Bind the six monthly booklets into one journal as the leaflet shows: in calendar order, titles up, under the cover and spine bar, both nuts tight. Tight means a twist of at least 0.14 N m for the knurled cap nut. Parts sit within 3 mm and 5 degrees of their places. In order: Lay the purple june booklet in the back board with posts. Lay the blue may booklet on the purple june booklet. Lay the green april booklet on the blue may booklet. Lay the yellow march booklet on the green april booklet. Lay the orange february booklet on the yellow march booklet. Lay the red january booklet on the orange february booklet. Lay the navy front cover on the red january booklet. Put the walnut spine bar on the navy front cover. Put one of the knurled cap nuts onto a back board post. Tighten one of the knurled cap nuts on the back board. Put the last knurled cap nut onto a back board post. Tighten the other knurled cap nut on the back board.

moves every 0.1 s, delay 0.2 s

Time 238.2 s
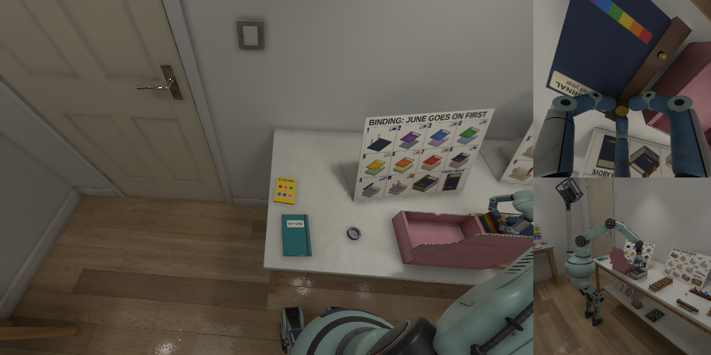C556 R687663318500600499400500503021t500482633i516509632m484509632e623553283 E500556

R500500500500512500500t500501498i497498498m503499498
R500500500500533500500t500504497i494496496m506497496
R500500500500548500500t500505496i492495494m508495494
R500500500500555500500
R500500500500556500500
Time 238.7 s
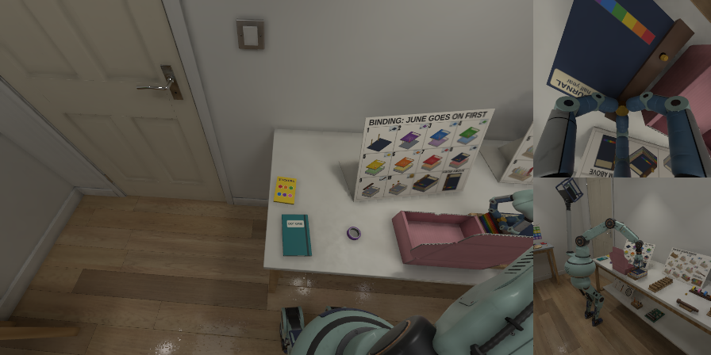C556 R687663318501600499400501509014t500485632i513507633m487508632e623552283 E500556

R500500500500556500500i492497495
R500499500500556500500
R500499500500555500500
R500500500500557500500
R500500500500556500500
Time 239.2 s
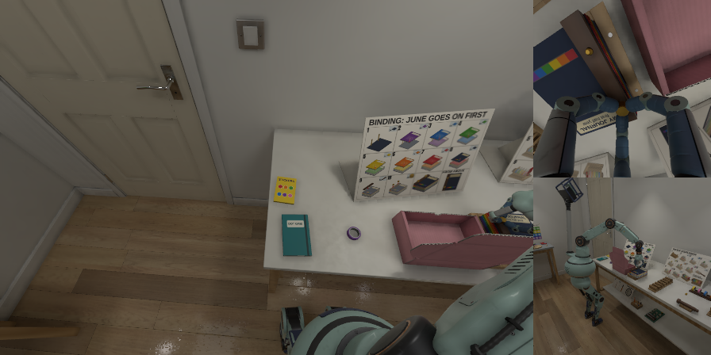C556 R687663318500600499459501591013t500486632i513507632m487507632e623552283 E500556

R500499500500555500500
R500499500500555500500
R500500500500556499500
R500500500500556499500
R500499500501556500500
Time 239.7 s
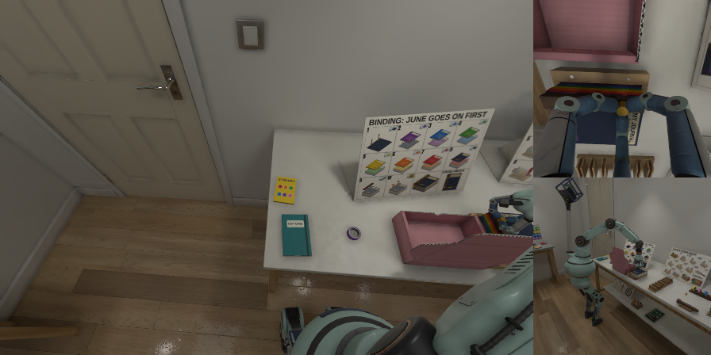C556 R687663318500600499560501580013t500486632i513507632m487507632e623553283 E500556

R500500500501556500500
R500500500500556500500
R500500500500557500500
R500500500500555500500
R500499500500555500500
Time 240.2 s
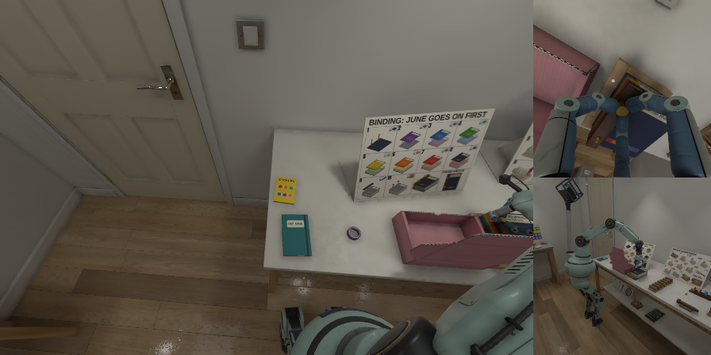C556 R687663318500600499599500486013t500486632i513507632m487507632e623553283 E500556

R500499500500556500500
R500500500500557500500
R500500499500555500500
R500500499500555499500
R500500500500555499500
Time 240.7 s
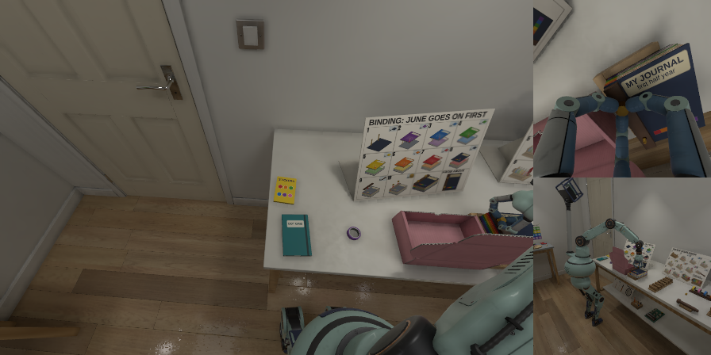C556 R687664318500600499536499407013t500486632i513507632m487507632e623553283 E500556

R500499500500556500500
R500499500500554500500
R500500500500544500500
R500500500500531500500
R500500500500517500500
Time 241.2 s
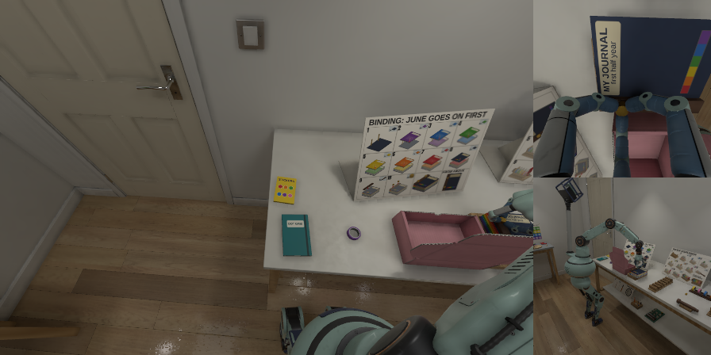C556 R687664318500600499440499420013t500486632i513507632m487507632e623553283 E500556

hold
hold
R500499500500495500500t500503498i494498496m505496496
R500499500500487500500t500501500i498499499m502499499
R500499500500469500500t500499500i501500500m499501500
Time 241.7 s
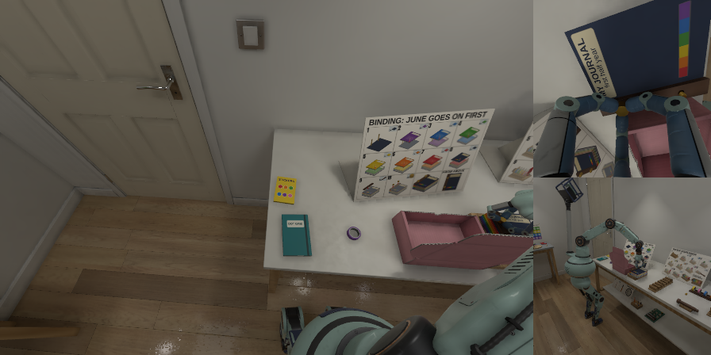C556 R687664318500600499424500435013t500486632i513507632m487507632e623553283 E500556

R500500500500452500500t500497500i503501500m498502500
R500500500500445500500t500497500i503501500m498502500
R500500500500443500500
R500500500500443500500t500499500
R500500500500443500500t500499500i501501500m499501500
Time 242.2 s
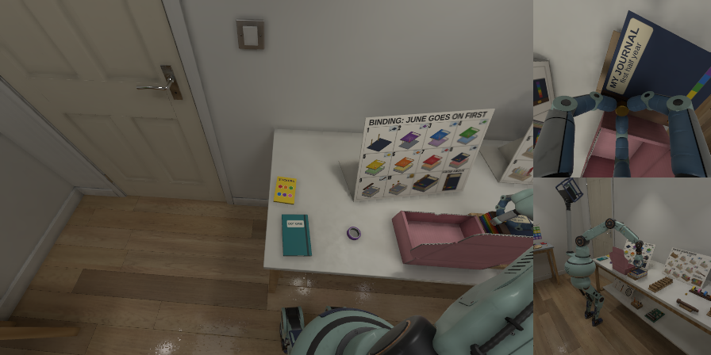C556 R687663318500600499490499401019t500482632i515508632m485509633e623553283 E500556

R500500500500443500500
R500500500500443500500
R500500499500443500500
R500500499500443500500
R500500500499444501500
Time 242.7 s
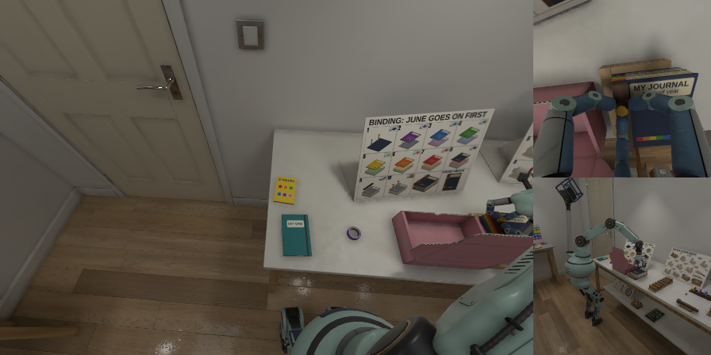C556 R687663318501600499583499445022t500481632i517509632m484510633e623552283 E500556

R500500500499444500500
R500500501500443500500
R500499500500443501500
R500500500500444501500
R500500500500443500500
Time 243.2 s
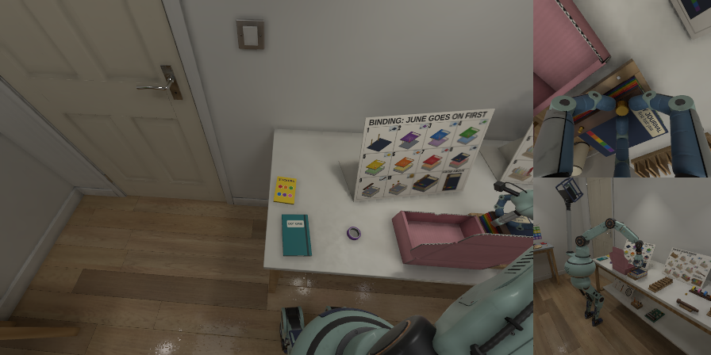C556 R687663318501600499588500547022t500481632i517509632m484510633e623552283 E500556

R500500500500444500500
R500500500500443500500
R500500500500444500500
R500499500500444500500
R500500500500444500500
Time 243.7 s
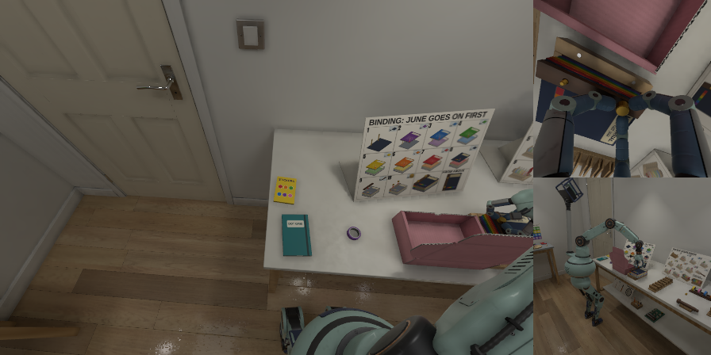C556 R687663318500600499499501600022t500481632i517509632m484510633e623552283 E500556

R500500500500443500500
R500500500500443500500
R500500500500445500500t500505500i496498500m504497500
R500500500500454500500
R500500500500468500500t500505500i496498500m504497500
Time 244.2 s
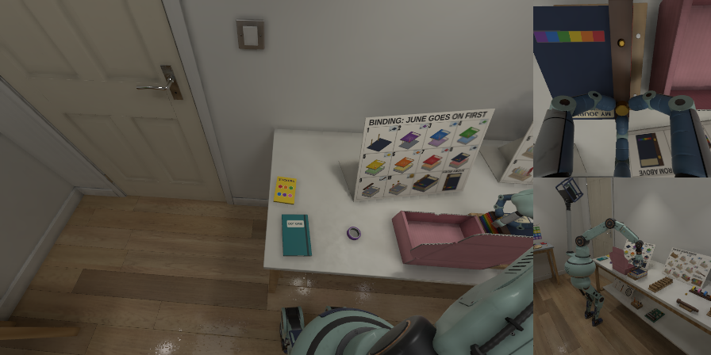C556 R687663318500600499412500547022t500481632i517509632m484510633e623552283 E500556

R500500500500482500500t500499500i496498500m500500499
Rt500503498i495497497m506497496
Rt500510492i487492489m515492488
Rt500516488i481488481m522489481
R500500500500502500500t500513492i485490487m517491487
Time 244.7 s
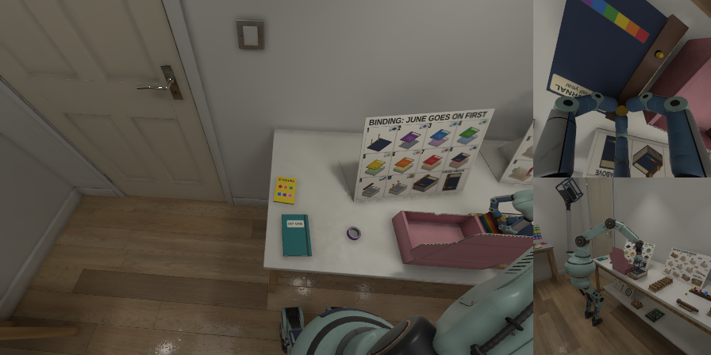C556 R687663318500600499400500507014t500485632i512507633m486507632e623553283 E500556

R500499500500512500500t500512492
R500499500500523499500
R500499500500534499500i484491487
R500499500500543500500
R500499499500547500500t500513491i482492486m516489486
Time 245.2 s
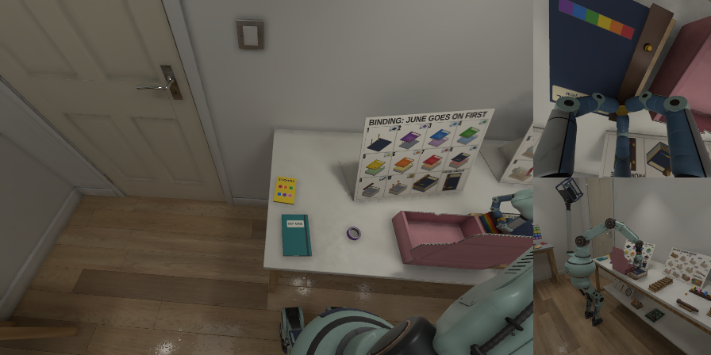C556 R687663318501600499405501531012t500486632i513506632m488508632e623552283 E500556

R500499499500547500500t500514490i480491483m518487484
R500499500500547500500t500516488i478490481m520486481
R500499500500547500500t500517487i477489479m521485479
R500500500500548500500m521485480
R500499500500548500500
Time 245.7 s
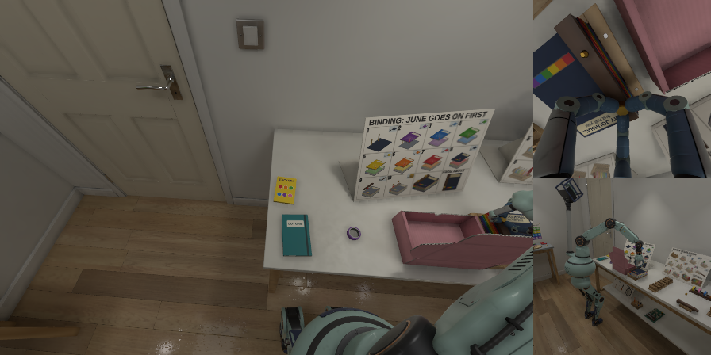C556 R687663318501600499464501593012t500486632i513506632m488508632e623552283 E500556

R500499500500547500500
R500500500500547500500t500515489i478491481m519485482
R500500500500547500500t500512492i482493486m514487487
R500500500500546500500i482494487
R500500500500547500500
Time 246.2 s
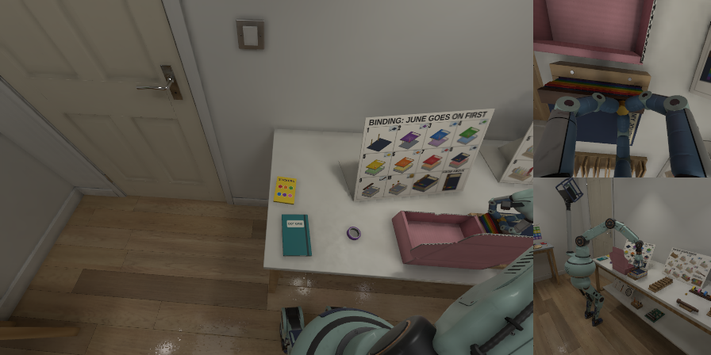C556 R687663318501600499552501586012t500486632i514505632m489508632e623553283 E500556

R500500500500548500500
R500500500501547500500
R500500500501546500500m513486488
R500500500500538500500
R500500500500531500500
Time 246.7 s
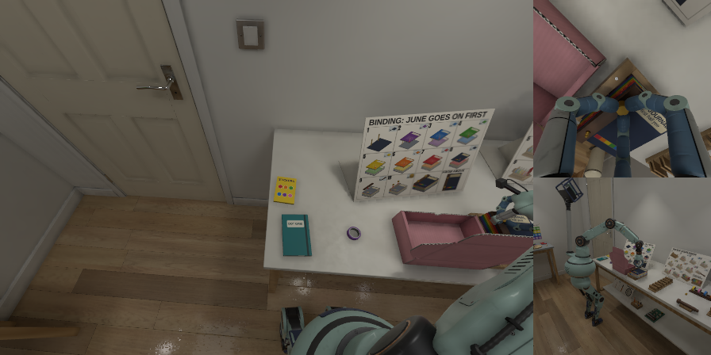C556 R687663318500600499599500514012t500486632i514505632m489508632e623553283 E500556

R500500500500527500500t500513491i480495485m514486486
R500500500500526500500t500514490i478493483m516485484
R500500500500519500500t500516488i476492480m518484481
R500500500500513500500t500517487i475492479m519483480
R500500500500509500500
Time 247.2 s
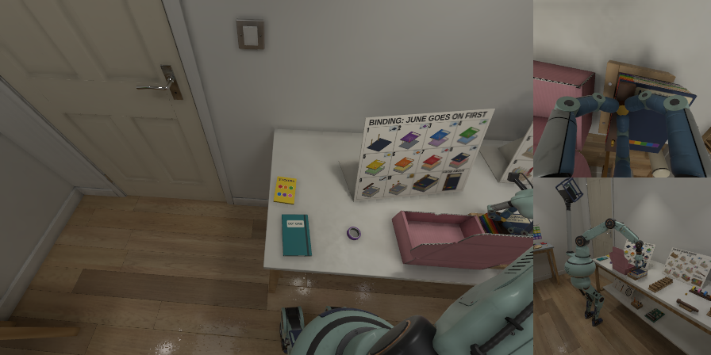C556 R687663318500600499591500460012t500486632i514505632m489508632e623553283 E500556

R500500500500497500500
R500500500500494500500
hold
hold
hold
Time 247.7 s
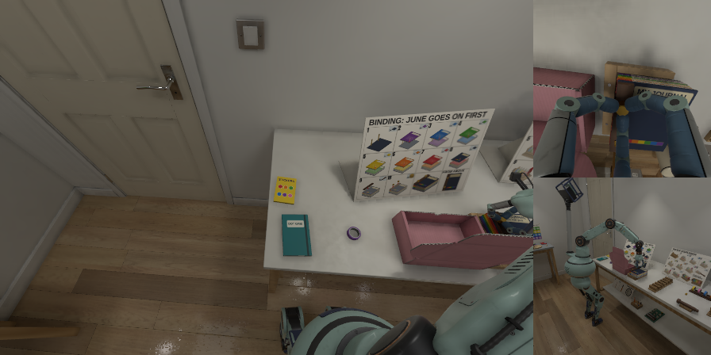C556 R687663318500600499590500456012t500486632i513505632m488508632e623553283 E500556

R500500500500507500500
R500500500500513500500
R500500500500515500500i475493478m518482480
R500500500500515500500
R500500500500515500500
R500500500500515500500
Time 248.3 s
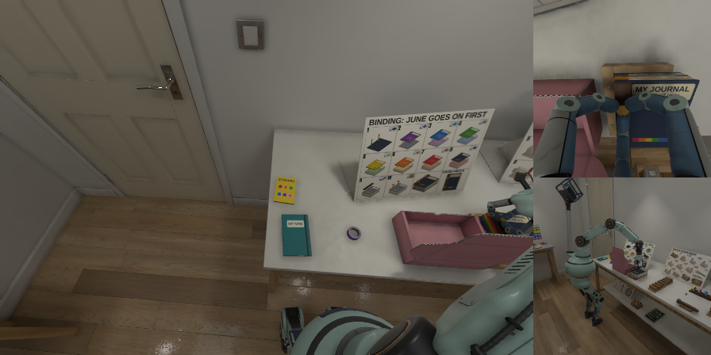C556 R687663318500600499581500441012t500486632i514505632m489508632e623553283 E500556

R500500500500515500500t500515489i476494481m516482483
R500500500500514500500t500517487i475493479m518481480
R500500499500509500500
hold
hold
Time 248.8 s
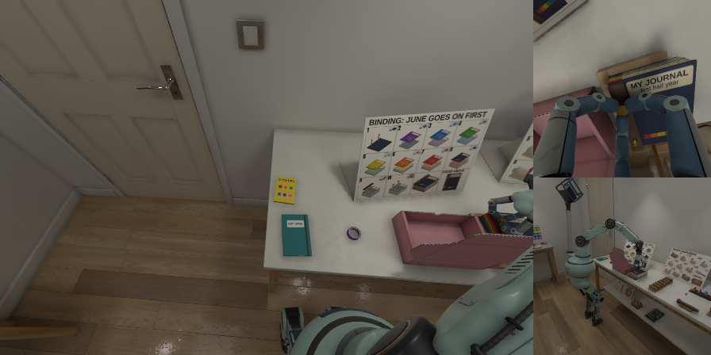C556 R687663318500600499562499422012t500486632i513505632m488507632e623553283 E500556

R500500500500506500500
R500500500500511500500
R500500500500513500500
R500500499500512499500
R500500499500508499500i474494478
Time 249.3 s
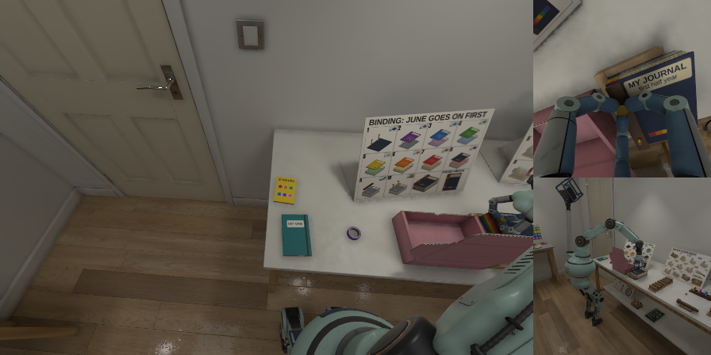C556 R687663318500600499553499415012t500486632i513505632m488507632e623553283 E500556

R500500500500503500500
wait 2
R500499499t500509494i486495491m511491492
R500498499t500501500i499500500m501500500
R500495500t500498500i502501500m498501500
R500492500t500496500i503502500m496502500
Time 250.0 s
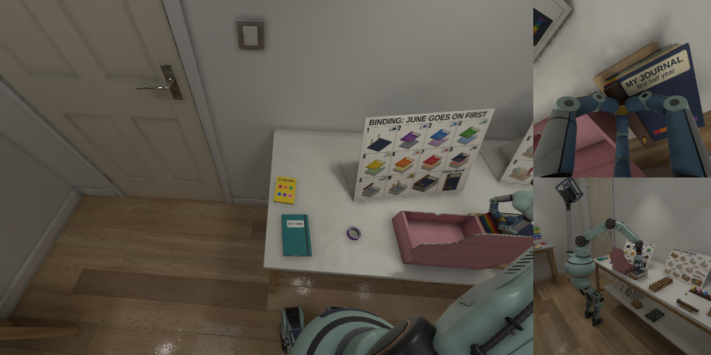C556 R687663318500600499545499411012t500486632i513506632m488507632e623553283 E500556

R500487500t500491499i506505499m492504499
R499485499500498500500t500496500i503503500m496502500
R492490496500486500500t500490501i508506500m491505500
R486496492500473500500
R483500490500468500500t500494500
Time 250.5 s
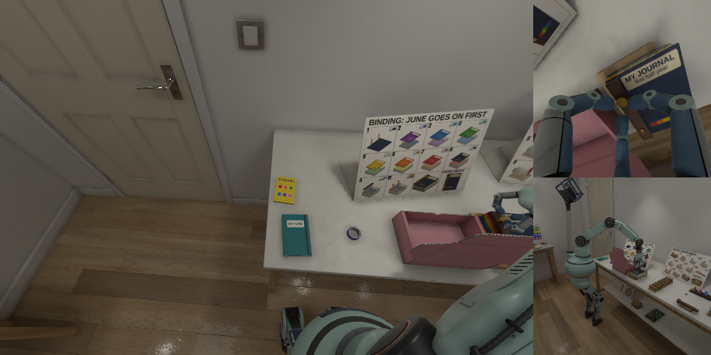C556 R687658318500600499546499411026t500479632i518509632m482511632e622550282 E500556

R482500490500466500500
R482500490500466500500i501501501
R483500491500467500500
R484502491500469501500
R486504492500473501500
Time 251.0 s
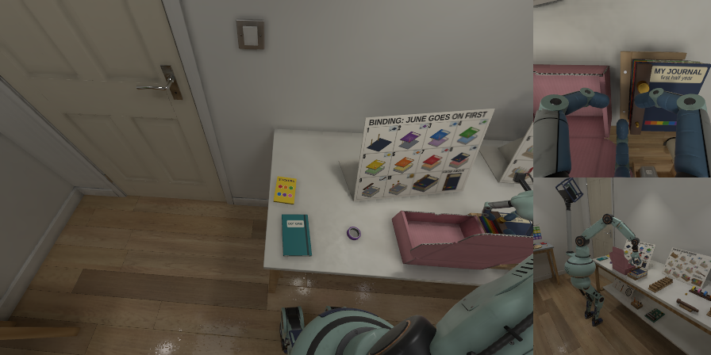C556 R678657313501600500588499452040t500472632i524513632m476514632e616542280 E500556

R491510494500481500500
R495516497500489500500
R498520499
R500520500
R500517500500500500500
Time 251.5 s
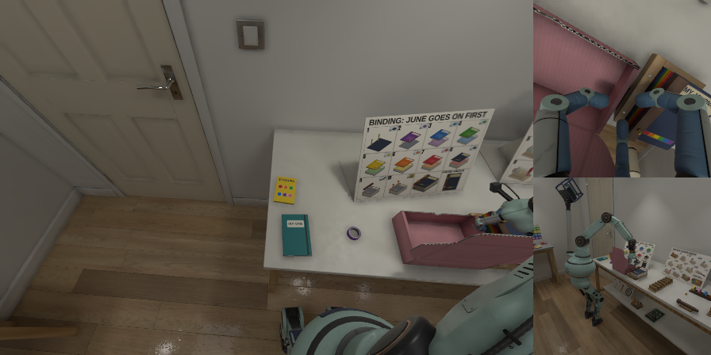C556 R671662309500600500600500493040t500472632i525514633m476514632e615540280 E500556

R500514500t500506500i495498499m504497500
R500508500
Ri495498500
Rt500503500i496498500m504498500
Rt500502500i496498500m504498500
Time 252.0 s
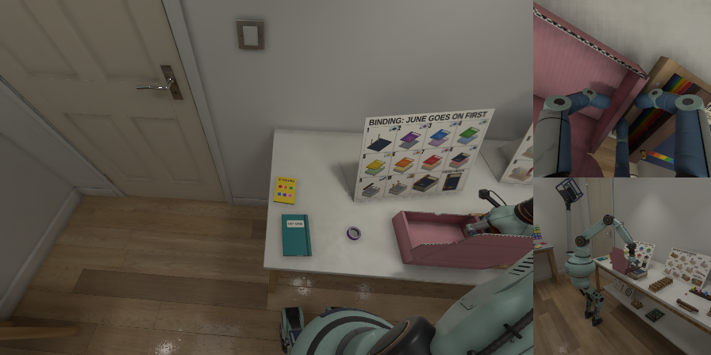C556 R671670309500600500600500493033t500476632i522513632m478513632e618544282 E500556

Rt500502500i496497500m504498500
Rt500503500i496497500m504498500
Rt500503500i496497500m504498500
Rt500504500i496498500m504498500
Rt500504500i496498500m504498500
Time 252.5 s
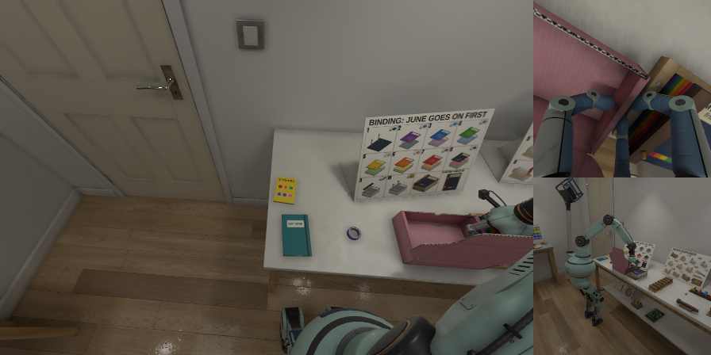C556 R671670309500600500600500493023t500480632i516509633m483510632e618544282 E500556

Rt500504500i496498500m504497500
Rt500499500i496497500m504497500
Ri500500499m504497500
Ri501500499m505497499
Rm505497499
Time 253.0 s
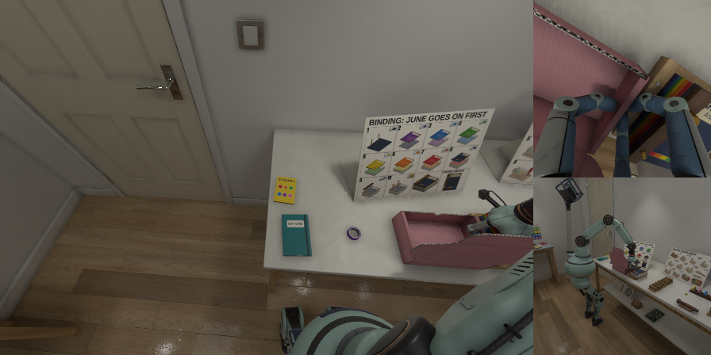C556 R671670309500600500600500493013t500484633i511507633m488507633e618544282 E500556

Rm505497499
Rm505497500
Rt500502499i499499499m501498498
Rt500504498i496498498m503497496
Rt500506497i493496496m505496494
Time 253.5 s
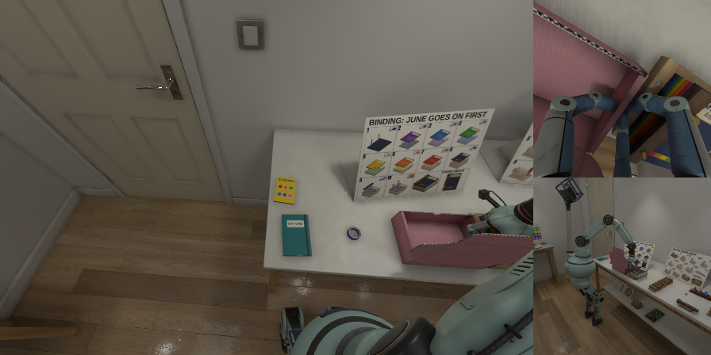C556 R671670309500600500600500493011t500481633i512507632m494505634e618544282 E500556

Rt500507497m506495494
Ri495497497m506495495
Rm506494495
R500501500t500506497
hold
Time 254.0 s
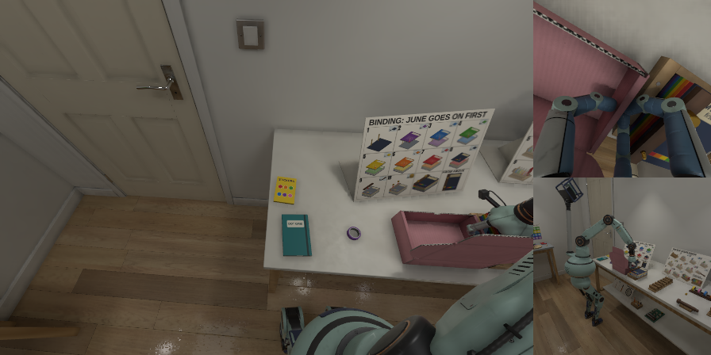C556 R671670309500600500600500493007t500484632i508506630m495506632e618544282 E500556

hold
hold
hold
R500500498500502500500
R500500495500504500500
R499500491500506500500
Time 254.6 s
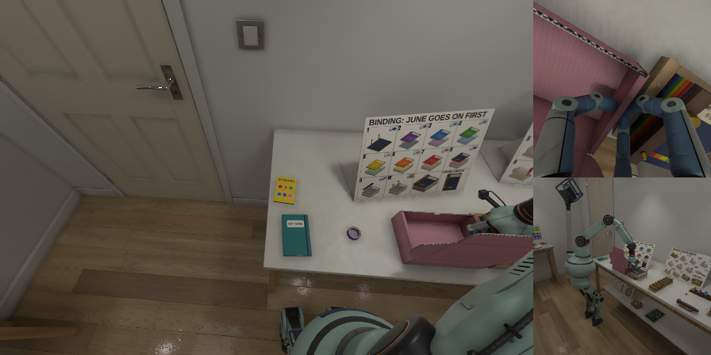C556 R671670309500600500600500493006t500484632i508506630m495505632e618544282 E500556

R498500488500508500500
R498500487500509500500
R497500486500510500500
R497500485500511500500
R497500485500511500500
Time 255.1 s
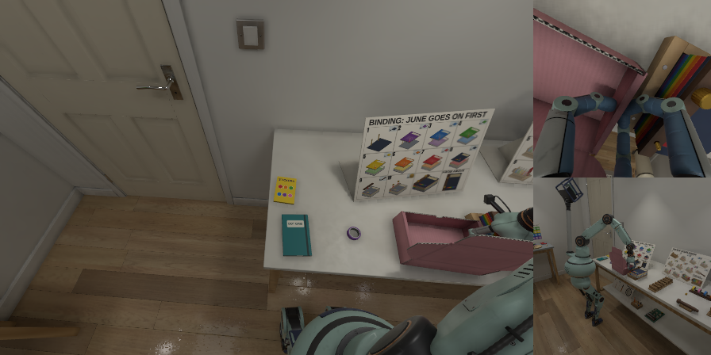C556 R670670303500600500598500479006t500484632i508505631m495506632e618543279 E500556

R496500487500509500500
R497500490500506500500m504493496
R498500494500504500500
hold
hold
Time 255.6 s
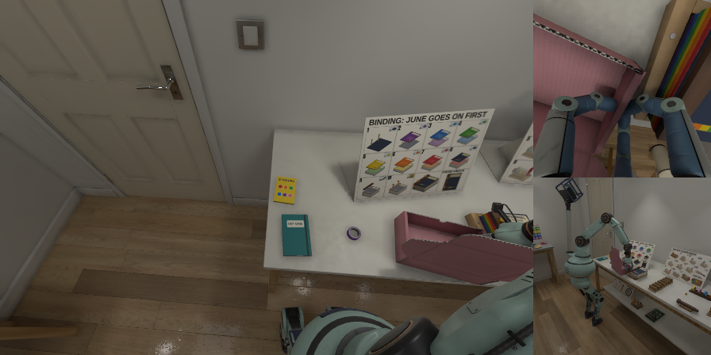C556 R669670297501600500593500463006t500484632i508505631m496506632e617540276 E500556

hold
R499500499500503501500t500508495i493496495m506492494
R498500497500506501500t500509495m507491493
R498500496500508500500
R497500496500508500500i493495494
R498500497500505500500
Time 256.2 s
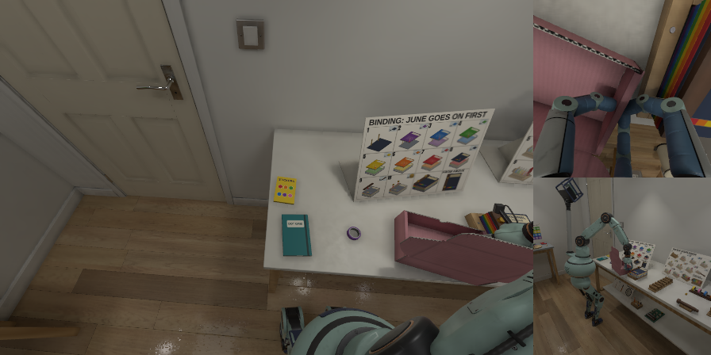C556 R668670296500600500591500459006t500484632i508505631m496506632e617539276 E500556

hold
hold
hold
Rt500505497i496498497m503495497
Rt500499500i499500500m501500500
Rt500498500i502501500m498501500
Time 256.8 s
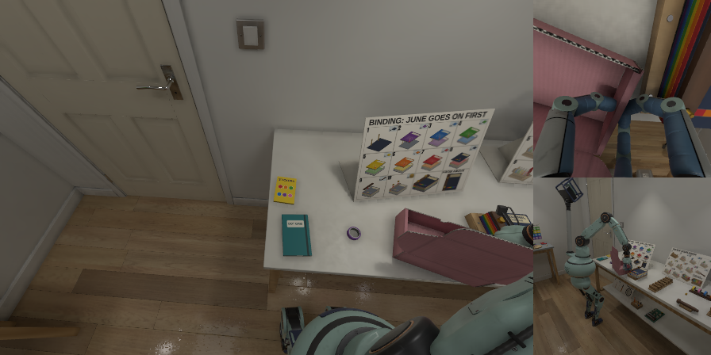C556 R667670295500600500588500452007t500483633i508505631m496506632e617539275 E500556

Rt500496500i504502500m496502500
Rt500490500i510506500m485507499
Rt500488501i511506501m481508500
Rt500495500m485506501
Rt500501500m493502501
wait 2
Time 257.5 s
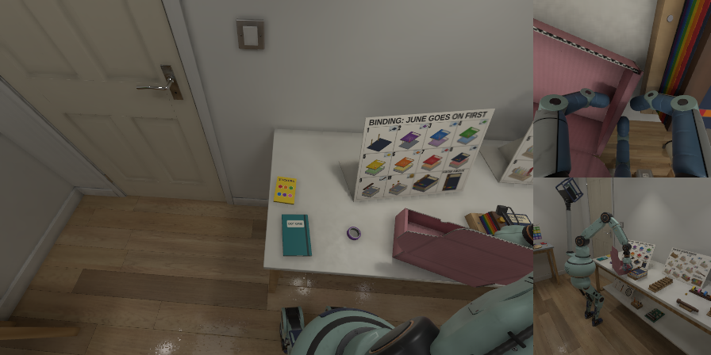C556 R667670295500600500588500452034t500472633i519511632m480513632e617539275 E500556

Ri501501501
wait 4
R500499500
R500496500
R500491500
R500483500
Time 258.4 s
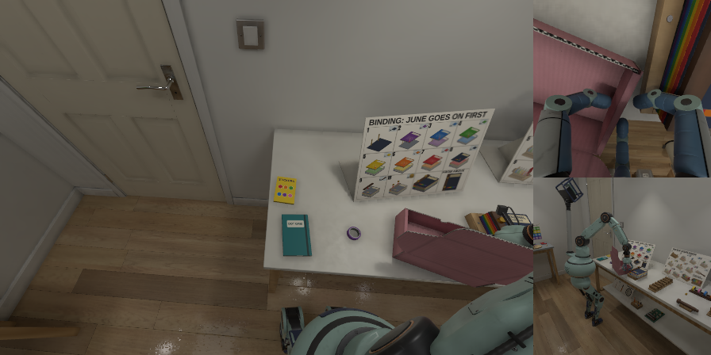C556 R667670295500600500588500452034t500475633i521513633m478513632e617539275 E500556

R500475500
R499468503
R498462508501500498500
R496457514504500496500
R493450520506500495500
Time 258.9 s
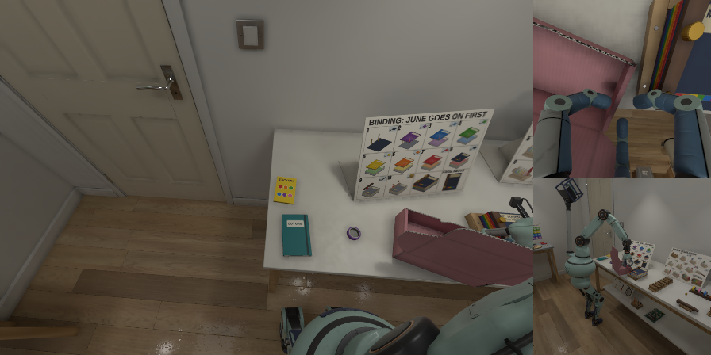C556 R667657296501600501588500452034t500475633i521513633m478513632e612533273 E500556

R492450526508500493500
R491456530510500491500
R490463533512500490500
R489472534513500489500
R489482536513500488500
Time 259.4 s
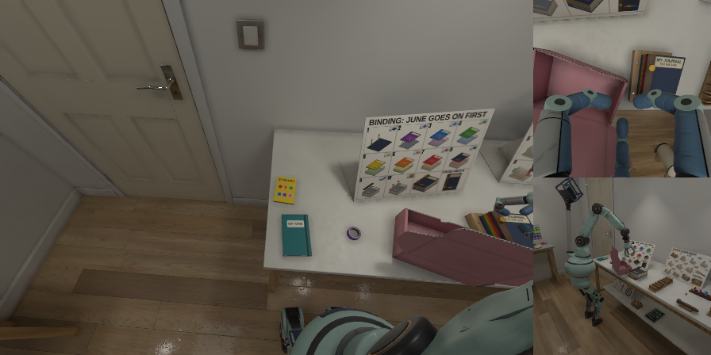C556 R664632310515598515587495451034t500475633i521513633m478513632e595519267 E500556

R489490538514500487500m500499500
R490496535512500489500
R491501530509500491500
R494503520506500495500
R498502508
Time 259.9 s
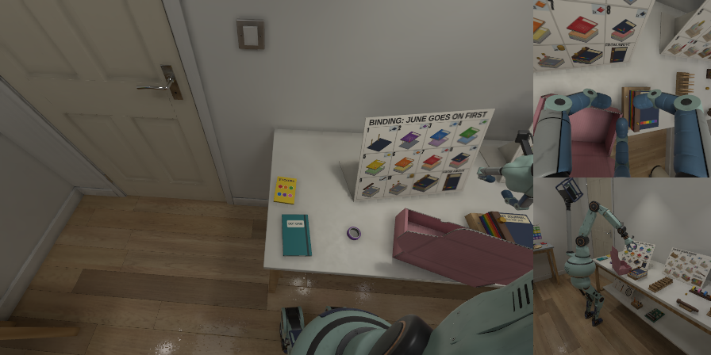C556 R658624330534586537585488449034t500475633i521513633m478512632e583514266 E500556

R500500502
hold
hold
hold
B500498500
B499496500
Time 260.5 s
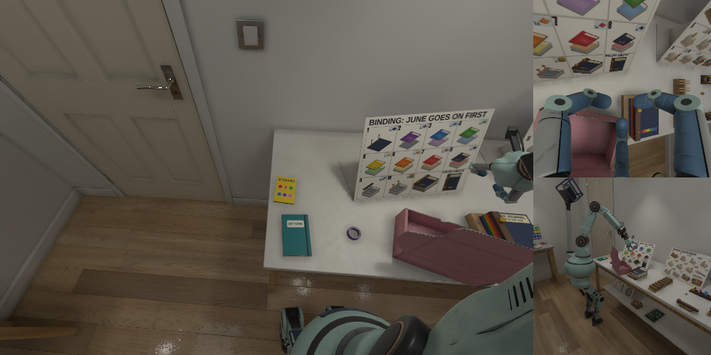C556 R657625333537584540585487449034t500475633i521513633m478512632e582515268 E500556

B498493500
B497491500
B497489500
B497487500
B497486500
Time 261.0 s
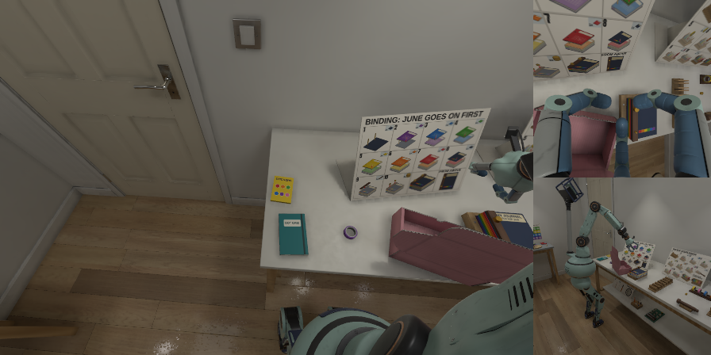C556 R657625333537584540585487449034t500475633i521513633m478512632e582515268 E500556

B496484500
B495481500
B494479500
B494477500
B494476500
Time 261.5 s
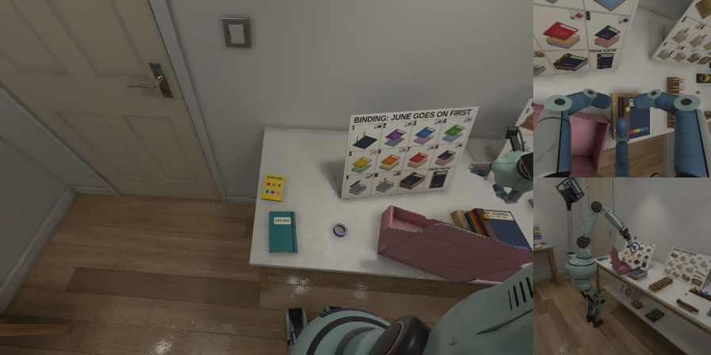C556 R657625333537584540585487449034t500475633i521513633m478512632e582515268 E500556

B494474500
B493472500
B492471500
B492470500
B492468500
